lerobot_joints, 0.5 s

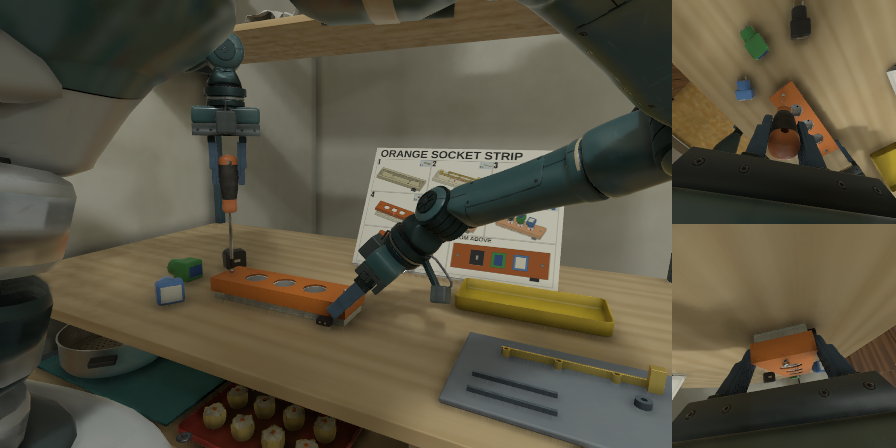R joints 57 48 -89 92 101 -34 -52, 460 -111 31, 14 66 -73, -98 21 1, 78. L joints 83 29 -81 87 83 -96 -94, 509 121 215, 1 1 -100, 47 -88 -1, 33. Torso joints 450. Base. Camera -140 -244 281, 95 25 -20, 25 -97 1
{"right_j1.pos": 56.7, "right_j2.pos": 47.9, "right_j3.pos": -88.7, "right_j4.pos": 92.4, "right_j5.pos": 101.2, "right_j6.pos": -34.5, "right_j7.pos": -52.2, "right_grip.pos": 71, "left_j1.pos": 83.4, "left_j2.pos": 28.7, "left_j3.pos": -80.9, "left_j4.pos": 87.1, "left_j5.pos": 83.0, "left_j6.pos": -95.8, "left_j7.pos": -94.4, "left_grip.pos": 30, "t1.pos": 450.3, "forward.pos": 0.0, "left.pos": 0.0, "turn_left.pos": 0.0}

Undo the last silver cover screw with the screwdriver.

{"right_j1.pos": 56.8, "right_j2.pos": 48.0, "right_j3.pos": -88.7, "right_j4.pos": 92.5, "right_j5.pos": 101.2, "right_j6.pos": -34.6, "right_j7.pos": -52.0, "right_grip.pos": 62, "left_j1.pos": 83.9, "left_j2.pos": 29.3, "left_j3.pos": -83.0, "left_j4.pos": 87.7, "left_j5.pos": 83.6, "left_j6.pos": -93.4, "left_j7.pos": -134.4, "left_grip.pos": 0, "t1.pos": 449.2, "forward.pos": -0.2, "left.pos": -0.1, "turn_left.pos": 0.0}
